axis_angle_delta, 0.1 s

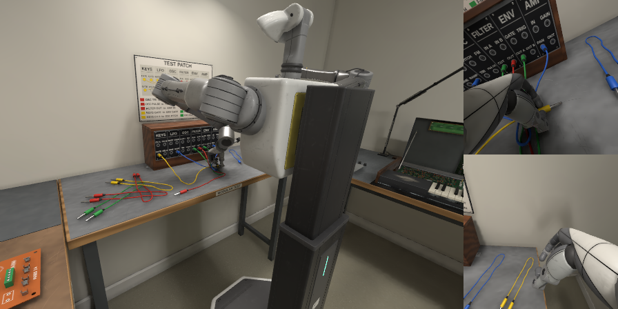R 503 -481 334, 12 23 -97, 88 -47 0, 5, tips 17 35 122, 18 67 124, 7 46 80, -11 43 71. L 508 -88 14, 1 -17 -98, -100 -7 0, 0, tips 18 -40 123, 19 -64 124, 7 -47 80, -11 -43 71. Base. Camera -348 585 451, 71 -63 -32, -65 -76 6

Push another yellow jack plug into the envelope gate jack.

right position: 0.0 0.0 0.0; gripper: 0.6; thumb: 0.0 0.0 0.0; index: 0.0 0.0 0.0; middle: 0.0 0.1 0.0; ring: 0.0 0.1 -0.1
left position: 0.0 0.0 0.4; thumb: 0.1 -1.0 -0.4; index: 0.2 1.1 -0.5; middle: 0.0 0.0 -0.1; ring: 0.0 -0.1 -0.1
base: 0.0 0.0 0.0
